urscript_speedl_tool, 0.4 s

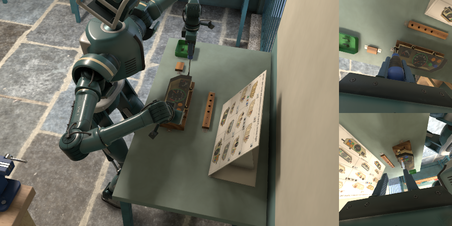R 41 1005 911, 24 74 62, -93 -1 36, 42. L 128 1029 1343, 2 100 -1, -16 0 -99, 29. Base. Camera 1256, 2 74 68, 100 -3 0

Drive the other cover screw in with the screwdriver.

speedl(in_tool([0.000, 0.000, 0.000, 0.00, 0.00, 0.00]), a=5) # right
rq_move(157) # right
speedl(in_tool([-0.002, 0.002, 0.000, -0.02, -0.01, 2.15]), a=5) # left
rq_move(255) # left
set_base([0.000, 0.000, 0.000])
